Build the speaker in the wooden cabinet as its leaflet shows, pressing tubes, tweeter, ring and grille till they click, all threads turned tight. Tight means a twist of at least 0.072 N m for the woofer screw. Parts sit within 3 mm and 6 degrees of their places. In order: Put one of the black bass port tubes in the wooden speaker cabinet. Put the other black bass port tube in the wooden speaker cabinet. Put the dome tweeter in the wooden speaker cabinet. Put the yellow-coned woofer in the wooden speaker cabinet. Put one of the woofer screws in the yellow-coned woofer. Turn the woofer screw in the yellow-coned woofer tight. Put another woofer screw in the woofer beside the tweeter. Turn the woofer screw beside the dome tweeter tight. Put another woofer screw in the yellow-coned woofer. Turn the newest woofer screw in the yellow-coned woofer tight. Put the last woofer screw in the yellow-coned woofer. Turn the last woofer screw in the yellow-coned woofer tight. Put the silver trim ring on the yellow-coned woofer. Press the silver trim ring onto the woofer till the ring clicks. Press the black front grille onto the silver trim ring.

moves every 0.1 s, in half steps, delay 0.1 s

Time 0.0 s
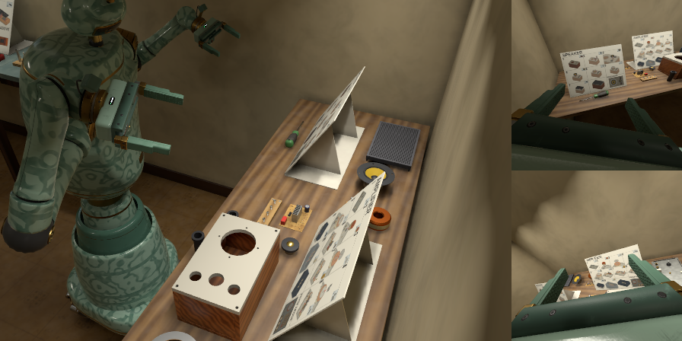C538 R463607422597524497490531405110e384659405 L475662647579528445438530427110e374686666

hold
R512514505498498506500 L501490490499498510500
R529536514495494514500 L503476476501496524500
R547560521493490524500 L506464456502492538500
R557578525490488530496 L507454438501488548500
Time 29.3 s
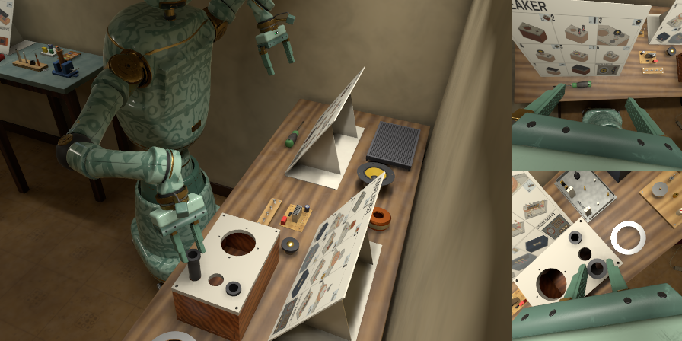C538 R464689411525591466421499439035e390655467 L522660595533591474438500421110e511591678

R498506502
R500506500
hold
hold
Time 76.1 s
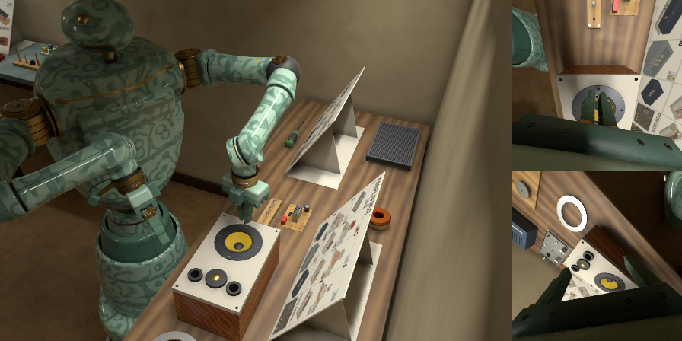C538 R444682423535591477456538582096e363642399 L491701453500600500579500438008e518628519

L504508500
L502506500
L500504500
L500504500
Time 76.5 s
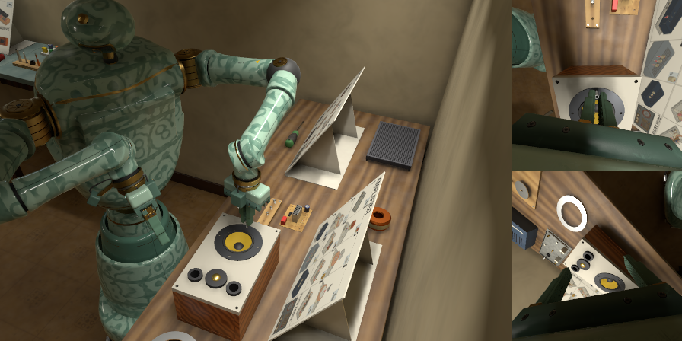C538 R444682422535591477456538582096e363642399 L492703453500600500579500438008e518629519

L500504500
hold
L500502500
L500504502
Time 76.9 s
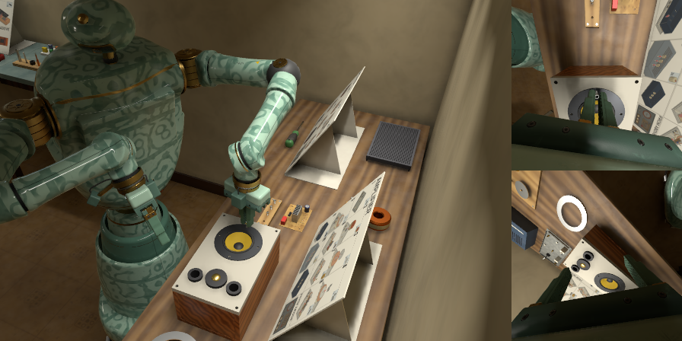C538 R444682422535591477456538582096e363642399 L492703453500600500579500438008e518630519

L498504502
L500506502
L500508502
L500510502
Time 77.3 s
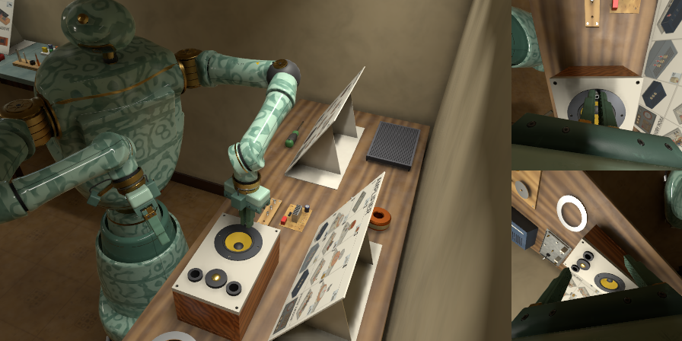C538 R444682422535591477456538582096e363642399 L492705453500600500579500438008e518631519

L500510502
hold
L500504500
hold
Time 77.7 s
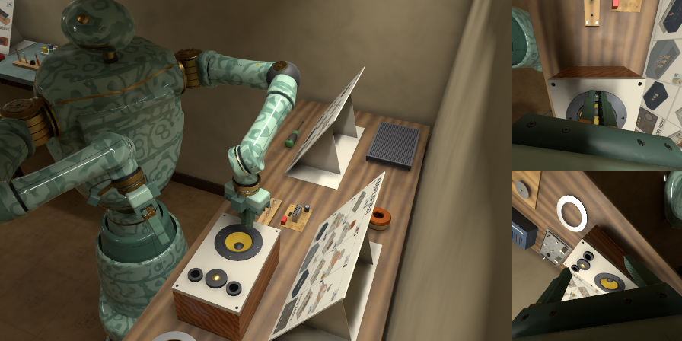C538 R444682423535591477456538582096e363642399 L492706453500600500579500438008e518631519

L500500500
hold
hold
hold
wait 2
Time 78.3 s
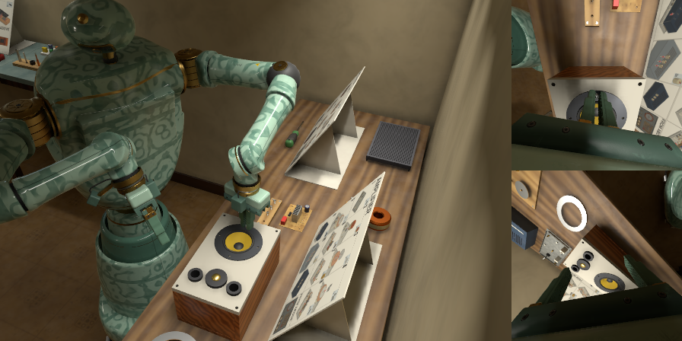C538 R444682423535591477456538582096e363642399 L492706453500600500579501438008e518631519

L500500502500508500500
L500500502500548498500
L500500500500590498500
L500500500500610500500
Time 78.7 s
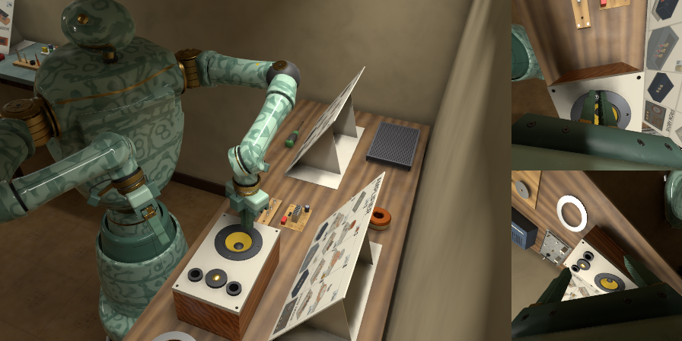C538 R444682422535591477456538582096e363642399 L492706453500600501552500415008e518630519

L500500502500614500500
L498500502500614498500
L498500502500614498500
L498500502500614500500
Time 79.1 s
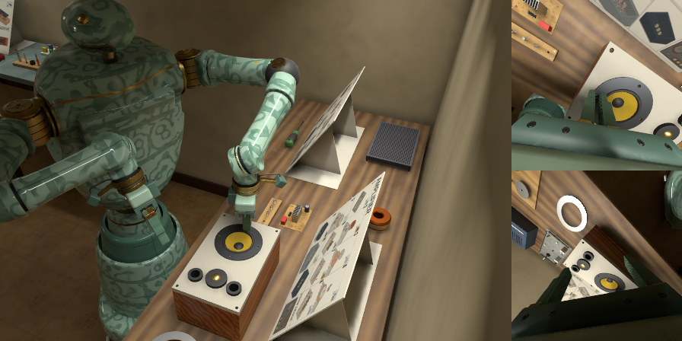C538 R444682422535591477456538582096e363642399 L492706453501600500468501405008e517628518

L498500502500614500500
L498500502500614500500
L500500502500614500500
L500500502500614500500
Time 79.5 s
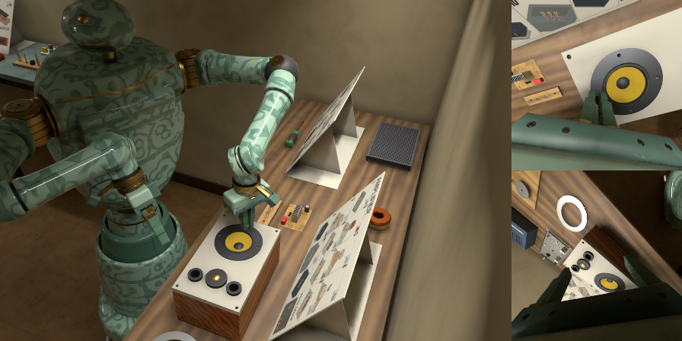C538 R444682422535591477456538582096e363642399 L492706453500600500407500464008e517626518

L500500502500614500500
L500500502500612498500e494486496
L500500502500612498500
L500500502500614498500
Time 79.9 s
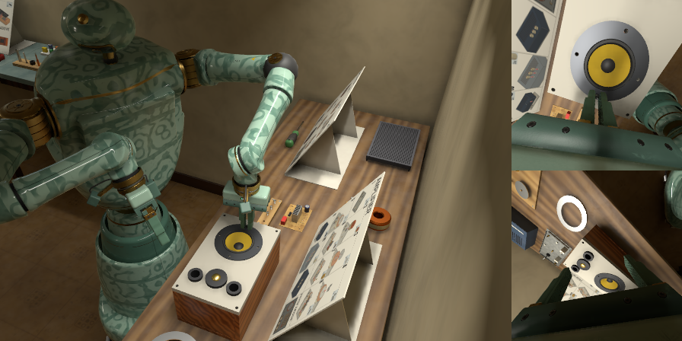C538 R444682422535591477456538582096e363642399 L492706453500600500412500548008e516624517

L500500502500614498500
L500500502500614498500
L500500502500614500500
L500500502502614500500
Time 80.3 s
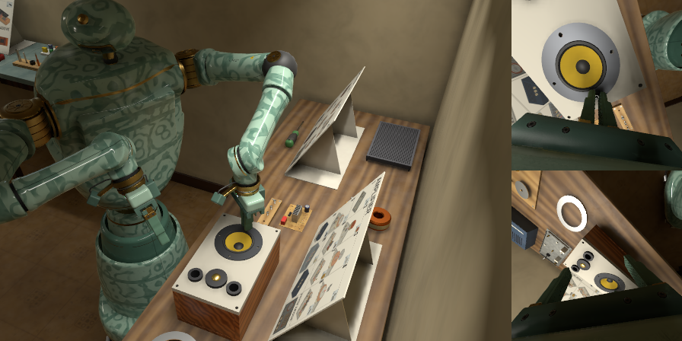C538 R444682422535591477456538582096e363642399 L492706453500600500480500598008e516623517

L500500500500614498500
L500500500500614498500
L500500500500614498500
L500500500500614500500
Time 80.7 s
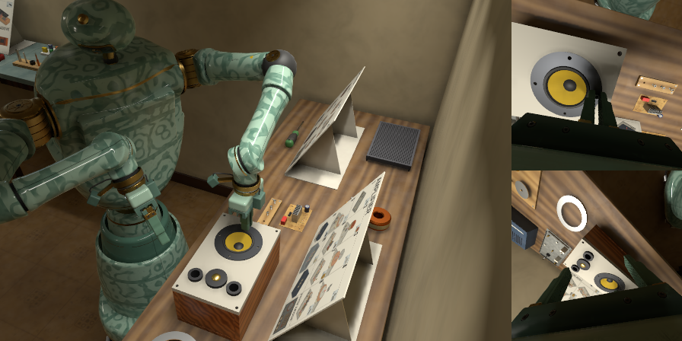C538 R444682423535591477456538582096e363642399 L492706453500600500562500578008e515622517

L500500500500606500500
L500500500500566498500
L500500500500514498510
L500500500500456500507
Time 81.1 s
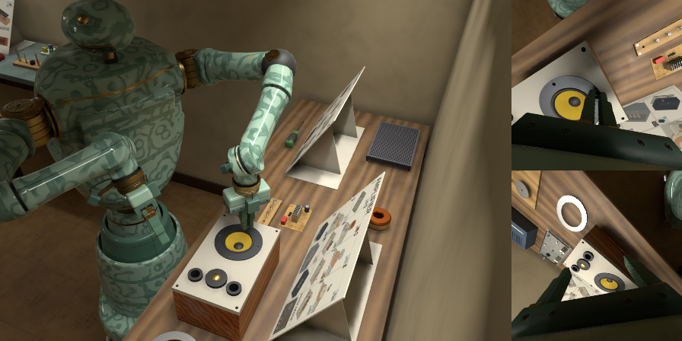C538 R444682423535591477456538582096e363642399 L492707453500600501592500540016e515622516

L500500500500410500500e498498498
L500498500500390500500
L498498500498386500500
L500500502498386502500
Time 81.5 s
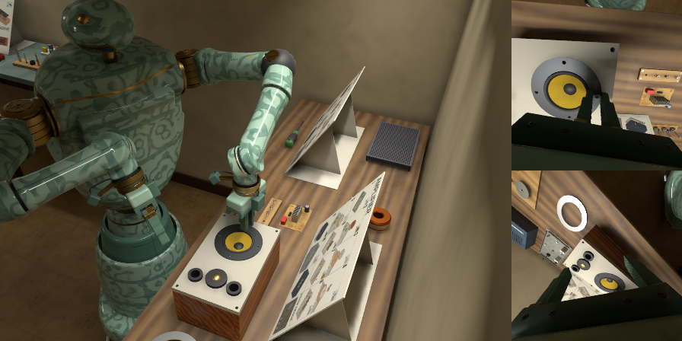C538 R444682422535591477456538582096e363642399 L492707453500600501538499592015e515622516

L500500502500388502500
L500500502500388500500
L500500500500386500500
L498500500500386500500
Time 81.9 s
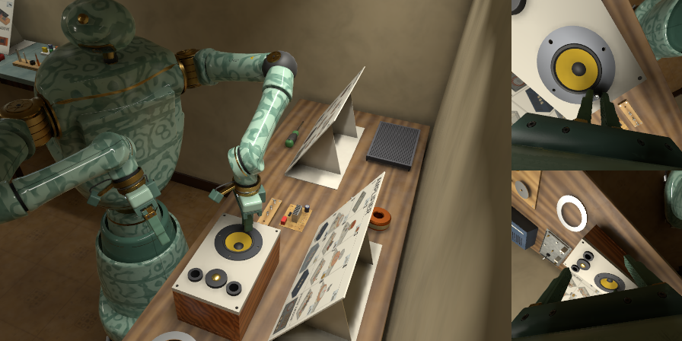C538 R444682422535591477456538582096e363642399 L492707453500600501455500589015e516624517

L500500502500388500500
L500500502500388500500
L500500502500386502500e502502502
L500500500498386500500
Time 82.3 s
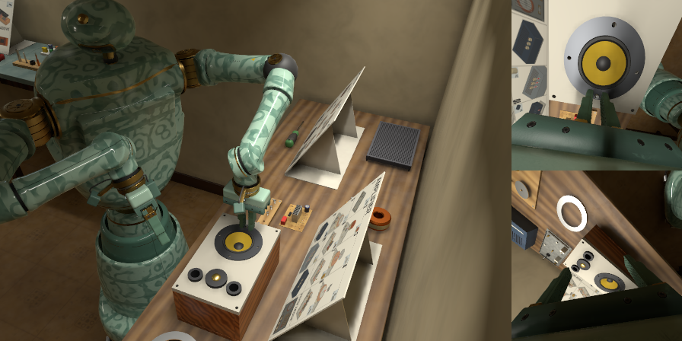C538 R444682423535591477456538582096e363642399 L492707453500600501403500523015e516625517

L500500500500388500500
L498500502500388500500
L500500502500388500500
L500500502500388500500
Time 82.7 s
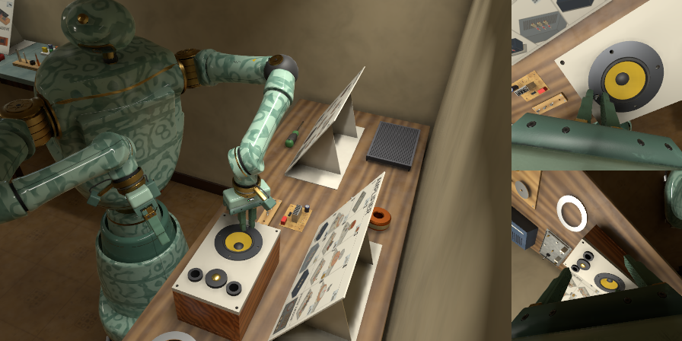C538 R444682422535591477456538582096e363642399 L492707453500600501419500441015e517626518

L500502500500386500500
L498502500500386500500
L498502500500386500500
L500502500500388500500
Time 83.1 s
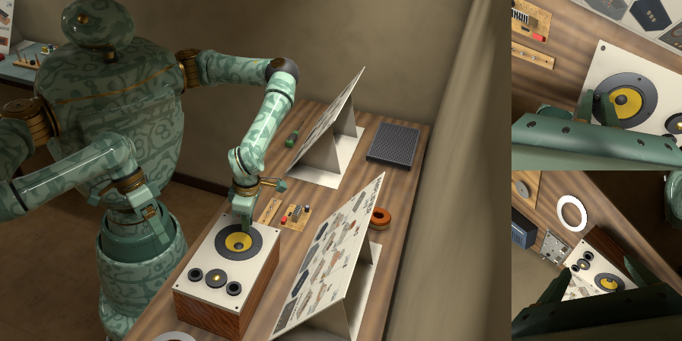C538 R444682423535591477456538582096e363642399 L492707453500600501493501400015e517629518

L500502502500388500500
L498504502500388500500
L498504500500386500500
L500504498498386500500e502512500
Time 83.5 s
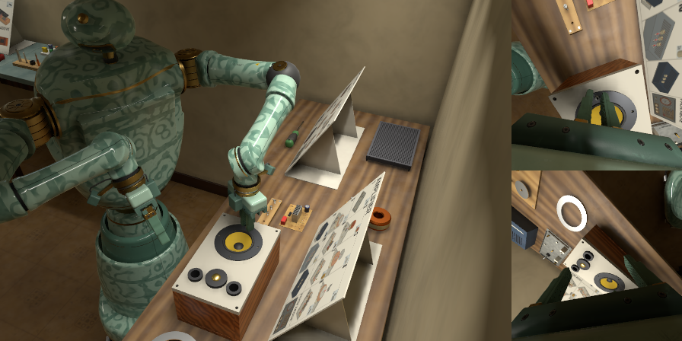C538 R444682423535591477456538582096e363642399 L492707453500600501571500429015e518632519

L500504500498396500500
L500508500500436500500
L498512498500478500500
L498512496500496500500
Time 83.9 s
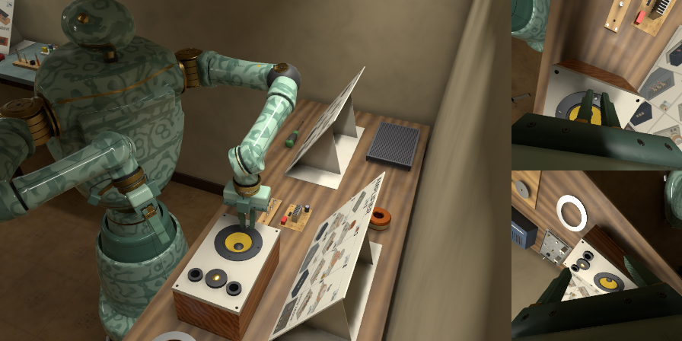C538 R444682423535591477456538582096e363642399 L492707454500600501596500473014e519633519

hold
hold
L498506496
L498500496500502500485
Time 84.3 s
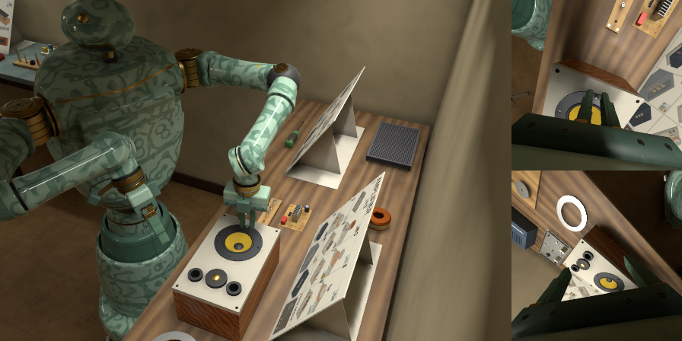C538 R444682423535591477456538582096e363642399 L492707454500600501596500473015e519633519

hold
hold
hold
L500498498498508500500
L500498498498548500500
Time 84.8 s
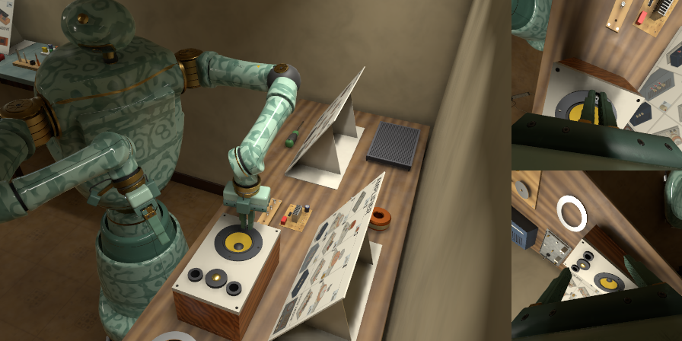C538 R444682423535591477456538582096e363642399 L492707453500600501596500472008e519633519

L500498498498592500500
L498498498500612500500
L498498500500614498500
L498498500498612500500
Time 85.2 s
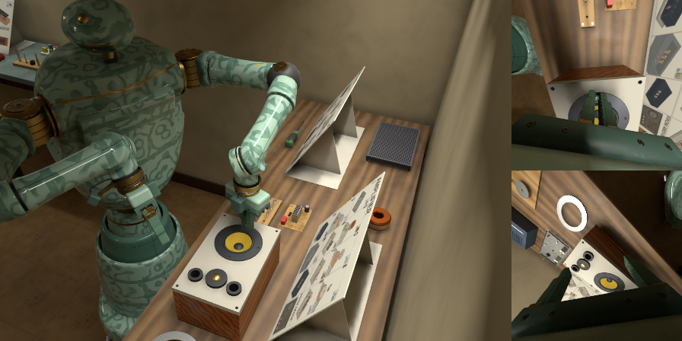C538 R445682423535591477456538582096e363641399 L492707453500600501557501418008e518631519

L496498500500612500500
L496498500500614500500
L496498502500614500500e496482500
L496498502500612500500
